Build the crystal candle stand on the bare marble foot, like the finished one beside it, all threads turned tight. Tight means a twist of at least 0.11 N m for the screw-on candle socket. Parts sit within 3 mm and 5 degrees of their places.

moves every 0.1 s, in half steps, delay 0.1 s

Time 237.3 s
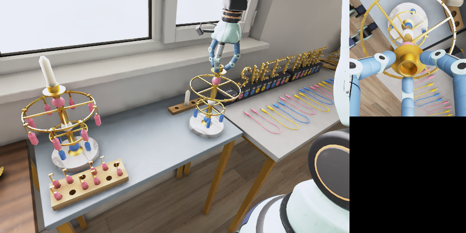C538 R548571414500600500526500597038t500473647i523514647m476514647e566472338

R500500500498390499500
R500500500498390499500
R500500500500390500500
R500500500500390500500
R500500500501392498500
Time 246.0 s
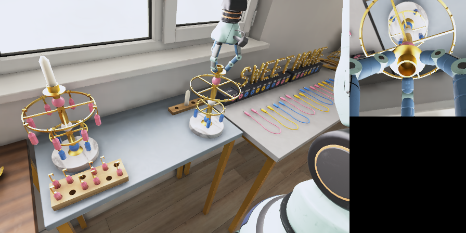C538 R548571414500600501400500498038t500473647i524513647m476514647e566472337

R500500500498390499500
R500500500500390500500
R500500500500390500500
R500500500500388500500
R500500500500392500500
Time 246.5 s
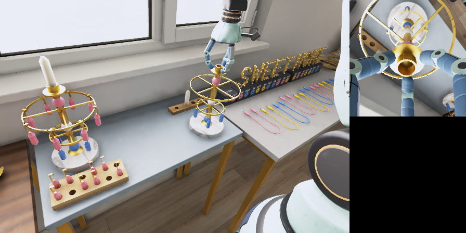C538 R548571414500600500451500413038t500473647i524513647m476514647e566472338

R500500500500410500500
R500500500500434500500
R500500500500464500500
hold
hold
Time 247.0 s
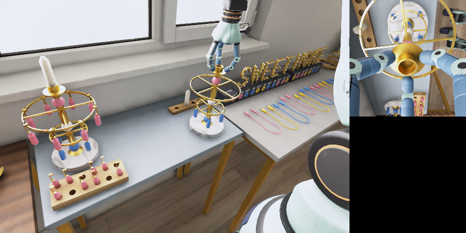C538 R548571414500600500501500400038t500473647i524513647m476514647e566472338

Rt500505500i496498500m505497500
hold
Rt500505500i495498500m505497500
Rt500505500i495498500m505497500
Rt500505500i496498500m505497500
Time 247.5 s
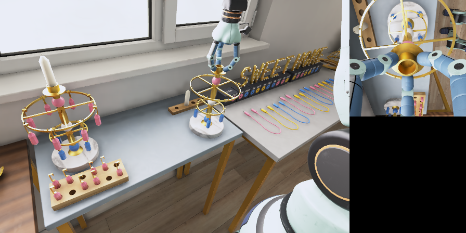C538 R548571414500600500500500400027t500478647i519511647m482510647e566472338

Rt500500499i496497500m505497500
Rt500503499i498498499m503498499
Rt500506497i495497497m506497496
R500500500500504500500t500506498m505497497
R500500500500524500500
R500500500502550501500
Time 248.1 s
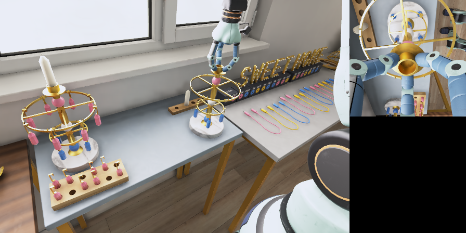C538 R548571414500600500497500400024t500479647i518510646m484509647e566472338

R500500500502580501500
R500500500500600500500
R500500500500608500500
R501500498500610500500
R501500498500610500500
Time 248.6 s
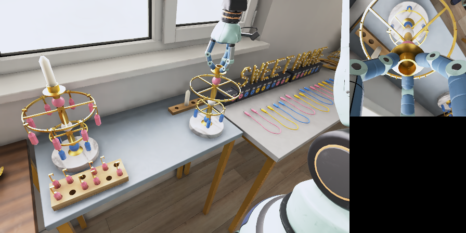C538 R548571414500600501424500435024t500479647i518510646m484510647e566472337

R501500498499610502500
R501500498499610502500
R501500498500610500500
R499500497500612500500
R499500497499610502500
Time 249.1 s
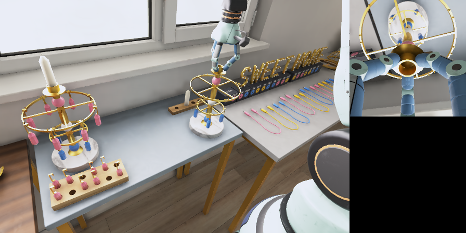C538 R548571414501600501405500533024t500479647i517511646m483510647e566472338

R499500497499610502500
R499500497500610500500
R499500497500610500500
R498500499499610502500
R498500499499610502500
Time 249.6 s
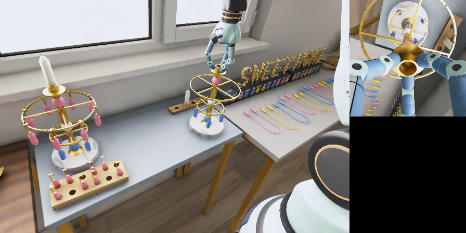C538 R548571414501600500480500598024t500480646i517511646m483510647e566472338

R499500497500610500500m506495497
R498500499500610500500
R498500499500612500500
R498500499502612501500
R498500499502610501500
